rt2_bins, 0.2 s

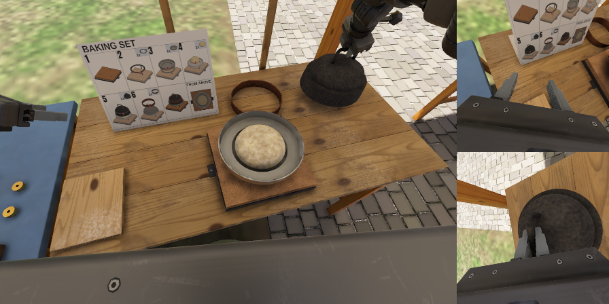R 762 -484 207, 43 -33 -84, -90 -21 -38, 12. L 491 413 247, 58 -27 -77, -42 -91 0, 60. Base. Camera 120 -6 606, 53 -4 -85, -7 -100 0

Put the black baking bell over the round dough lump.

0 128 128 134 128 128 128 255 128 128 128 128 128 128 115 128 128 128
